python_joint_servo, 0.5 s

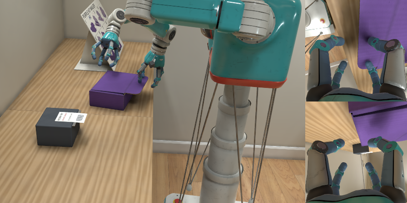R joints 63 42 -67 78 -69 45 91, 546 -74 924, 12 74 -66, -52 61 59, 62, tips 0 -37 123, 38 0 123, 0 38 123, -37 0 123. L joints 95 14 -101 104 -109 66 157, 351 -31 876, 24 -2 -97, 73 66 17, 63, tips 0 38 123, 38 0 123, 0 -38 123, -38 0 123. Torso joints 479. Base. Camera 210 1267 1433, 8 -89 -45, -99 -12 6
right.servo_j([1.092, 0.738, -1.163, 1.368, -1.200, 0.785, 1.581])
right.gripper.move(0.062)
right.move_thumb(0.000, -0.037, 0.123)
right.move_index(0.038, 0.000, 0.123)
right.move_middle(0.000, 0.038, 0.123)
right.move_ring(-0.037, 0.000, 0.123)
left.servo_j([1.660, 0.236, -1.757, 1.808, -1.905, 1.155, 2.732])
left.gripper.move(0.063)
left.move_thumb(0.000, 0.038, 0.123)
left.move_index(0.038, 0.000, 0.123)
left.move_middle(0.000, -0.038, 0.123)
left.move_ring(-0.038, 0.000, 0.123)
torso.move(0.479)
base.move(0.000, 0.000, 0.000)

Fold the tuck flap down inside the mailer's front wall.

right.servo_j([1.178, 0.649, -1.265, 1.235, -1.176, 0.813, 1.943])
right.move_thumb(0.000, -0.038, 0.123)
right.move_ring(-0.038, 0.000, 0.123)
left.servo_j([1.660, 0.236, -1.757, 1.807, -1.904, 1.155, 2.730])
left.gripper.move(0.062)
left.move_thumb(0.000, 0.037, 0.124)
left.move_ring(-0.037, 0.000, 0.123)
